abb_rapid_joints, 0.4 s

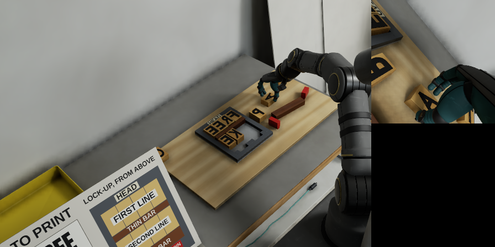R joints 47 47 17 73 19 33 -54, 570 -278 40, 0 -1 -100, 100 4 0, 39, tips 12 14 105, 18 65 105, 3 65 105. Torso joints 522. Base. Camera -239 719 1082, 59 -45 -67, -67 -74 -9
MoveAbsJ [46.7,47.5,17.0,72.7,19.1,33.4,-54.2], vmax, fine, tool0;
g_MoveTo 38.8;
Set_thumb [12.3,13.6,104.7];
Set_index [18.0,65.0,105.5];
Set_middle [3.4,65.1,105.1];
Set_torso [521.6];
Set_base [0.0,0.0,0.0];

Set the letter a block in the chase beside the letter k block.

MoveAbsJ [46.9,48.0,17.2,72.9,19.2,32.7,-54.6], vmax, fine, tool0;
g_MoveTo 15.3;
Set_thumb [12.3,18.7,104.8];
Set_index [18.0,60.2,105.5];
Set_middle [3.4,60.5,105.2];
